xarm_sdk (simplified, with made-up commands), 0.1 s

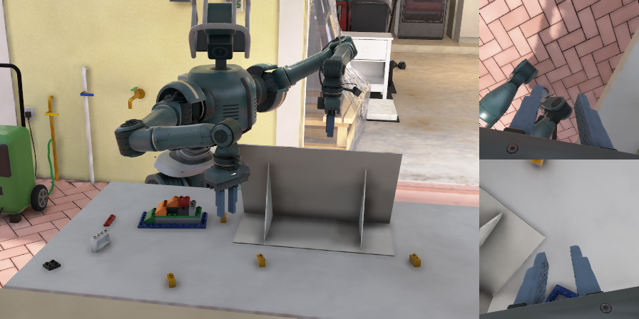R 459 -454 106, -1 0 -100, -9 -100 0, 28. L 388 139 173, 0 0 -100, 61 -80 0, 40. Base. Camera 1402 -1508 737, -61 72 -33, 76 65 1
right.set_servo_cartesian([459.2, -454.3, 106.2, -179.9, 0.6, -5.2])
right.set_gripper_position(216)
left.set_servo_cartesian([388.4, 138.8, 172.6, 180.0, 0.3, 37.3])
left.set_gripper_position(306)
base.move(0.0, 0.0, 0.0)

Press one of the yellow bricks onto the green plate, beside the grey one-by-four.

right.set_servo_cartesian([503.5, -460.2, 104.6, -180.2, 0.3, -14.5])
left.set_servo_cartesian([388.3, 138.7, 172.7, 180.0, 0.3, 37.3])
base.move(0.1, -0.1, 0.0)
